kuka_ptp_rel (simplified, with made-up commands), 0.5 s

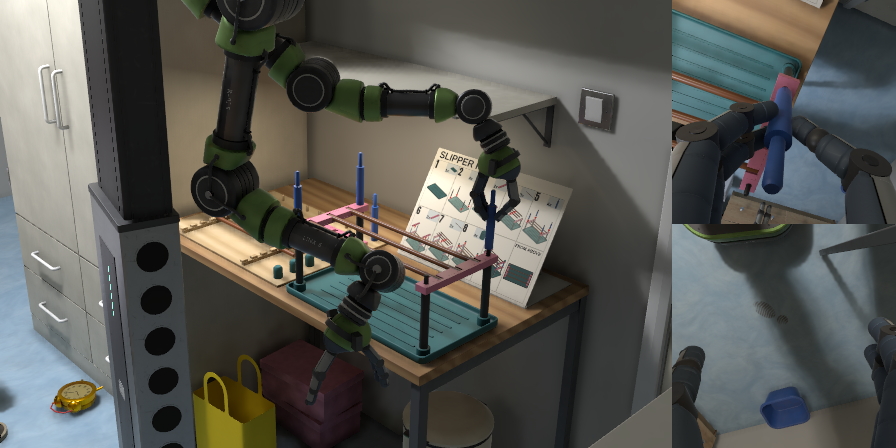R joints 53 -20 97 -31 -102 -53, 153 -409 79, 0 0 -100, 100 0 0, 126, tips 0 -75 146, 12 74 147, -12 74 147. L joints -39 43 48 14 -57 155, 600 -228 279, -2 5 -100, 50 -87 -6, 8, tips 0 12 145, 12 -13 146, -12 -12 146. Torso joints 839. Base. Camera -502 -1652 1007, 42 82 -39, 89 -45 0

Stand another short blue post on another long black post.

R: PTP_REL {A1 0.02, A2 0.09, A3 -0.11, A4 0.00, A5 0.00, A6 -0.02}
L: PTP_REL {A1 0.04, A2 0.53, A3 -3.03, A4 0.46, A5 2.38, A6 -0.83}
L: GRIP(0.0)
